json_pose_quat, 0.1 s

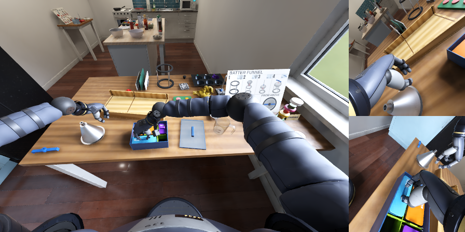R 457 167 78, -2 1 -100, -8 100 1, 13, tips 15 29 124, 15 68 125, 6 45 63, -10 43 56, -22 42 50. L 559 402 125, 0 0 -100, -99 14 0, 17, tips 15 -31 124, 24 -62 125, 6 -63 125, -10 -40 66, -22 -39 59. Base. Head 0 49. Camera 129 1 636, 66 0 -75, 0 -100 0
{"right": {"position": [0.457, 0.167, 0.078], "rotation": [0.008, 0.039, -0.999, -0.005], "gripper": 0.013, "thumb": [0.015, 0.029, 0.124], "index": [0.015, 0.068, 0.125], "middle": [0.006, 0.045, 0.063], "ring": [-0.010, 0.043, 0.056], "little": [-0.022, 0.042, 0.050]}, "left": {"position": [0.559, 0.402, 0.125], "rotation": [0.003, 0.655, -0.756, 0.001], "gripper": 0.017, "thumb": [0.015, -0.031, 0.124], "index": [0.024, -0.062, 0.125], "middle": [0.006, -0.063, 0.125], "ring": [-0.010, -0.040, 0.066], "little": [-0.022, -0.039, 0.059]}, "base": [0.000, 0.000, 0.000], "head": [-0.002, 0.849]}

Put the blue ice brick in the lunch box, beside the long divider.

{"right": {"position": [0.457, 0.166, 0.066], "rotation": [0.006, 0.038, -0.999, -0.006], "gripper": 0.000, "thumb": [0.017, 0.049, 0.117], "index": [0.018, 0.048, 0.119], "middle": [0.006, 0.044, 0.063], "ring": [-0.010, 0.044, 0.055], "little": [-0.021, 0.041, 0.051]}, "left": {"position": [0.559, 0.401, 0.125], "middle": [0.006, -0.062, 0.125], "ring": [-0.010, -0.040, 0.065], "little": [-0.021, -0.039, 0.059]}}
